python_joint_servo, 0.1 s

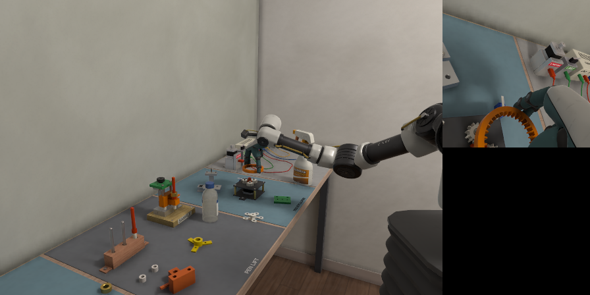R joints 31 49 70 15 -82 48, 464 -675 116, 0 0 -100, 41 -91 0, 87, tips 15 -3 124, 24 99 126, 7 98 125, -10 42 56, -22 41 51. Torso joints 402. Base. Camera 562 669 567, 3 -96 -26, -100 -3 -1
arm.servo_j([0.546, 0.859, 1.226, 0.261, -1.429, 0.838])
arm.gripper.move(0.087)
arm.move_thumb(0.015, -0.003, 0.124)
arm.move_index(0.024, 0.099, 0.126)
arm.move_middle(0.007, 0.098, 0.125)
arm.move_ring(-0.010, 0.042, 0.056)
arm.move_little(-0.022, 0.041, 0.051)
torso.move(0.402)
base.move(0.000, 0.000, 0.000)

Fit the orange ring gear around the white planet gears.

arm.servo_j([0.512, 0.845, 1.249, 0.308, -1.366, 0.753])
arm.gripper.move(0.072)
arm.move_thumb(0.014, 0.011, 0.126)
arm.move_index(0.023, 0.095, 0.127)
arm.move_middle(0.007, 0.087, 0.125)
arm.move_ring(-0.011, 0.042, 0.056)
arm.move_little(-0.021, 0.041, 0.051)
